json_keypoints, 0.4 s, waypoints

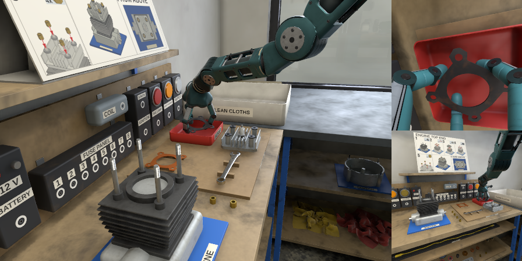R 666 -87 886, 26 -10 -96, -89 36 -28, 52, tips 0 -24 153, 34 20 152, -35 20 151. Base. Camera 81 627 1231, 58 -72 -37, -79 -62 -4
{"arm": {"points": [635.2, -75.2, 1000.9, 698.0, -100.3, 895.5, 633.8, -74.3, 875.7], "thumb": [0.0, -23.8, 152.5], "index": [34.1, 19.7, 152.0], "middle": [-34.5, 19.9, 151.4]}, "base": [0.0, 0.0, 0.000]}

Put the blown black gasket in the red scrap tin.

{"arm": {"points": [634.8, -75.0, 993.0, 696.1, -99.3, 887.1, 635.2, -74.6, 868.2], "thumb": [0.0, -24.0, 152.5], "index": [31.2, 18.4, 151.5], "middle": [-32.3, 18.4, 151.0]}, "base": [-0.1, 0.0, 0.000]}
